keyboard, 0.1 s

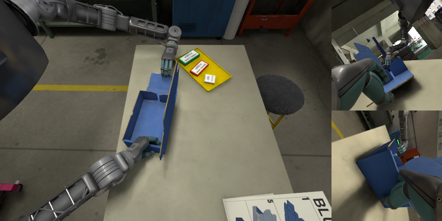R -64 641 175, 58 81 -1, 19 -12 97, 5, tips 19 42 123, 20 62 125, 4 63 125, -13 65 121. L -17 623 581, -11 79 -60, 15 61 78, 30, tips 15 -24 125, 21 -69 125, 4 -70 125, -13 -70 121. Base. Camera 667, -2 87 50, 100 2 0

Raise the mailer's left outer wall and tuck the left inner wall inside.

R> x5 L> a2 r3 s9
